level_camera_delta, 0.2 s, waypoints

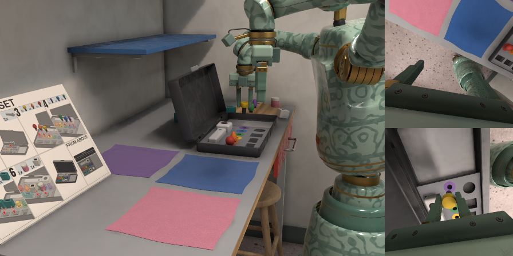R 196 350 1569, 1 100 1, 95 0 -32, 31. L 169 203 1044, 0 100 0, 11 0 99, 110. Base. Camera 469, 0 27 96, 100 1 0

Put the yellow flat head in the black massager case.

R486506454499500501498 L500500500500500500500 B500500500
